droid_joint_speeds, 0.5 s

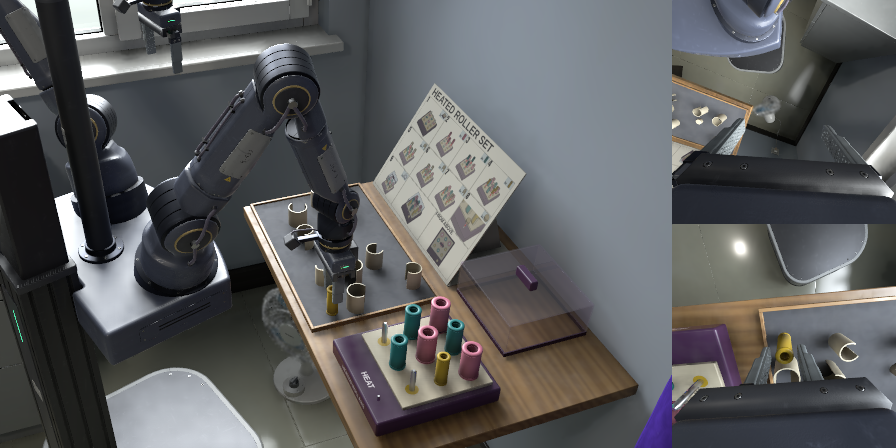R joints 13 24 -14 129 -34 23 25, 316 -320 68, 0 0 -100, 31 95 0, 37. L joints -32 -15 -16 111 -23 90 19, 282 257 370, 0 0 -100, 0 100 0, 110. Torso joints 530. Base. Camera -458 -1268 1161, 51 62 -60, 78 -62 2

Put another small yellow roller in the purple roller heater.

[-0.03, 0.15, -0.08, -0.01, -0.06, -0.16, 0.07, 0.85, 0.00, 0.00, 0.00, 0.00, 0.00, 0.00, 0.00, 0.00, 0.000, 0.000, 0.000, 0.000]
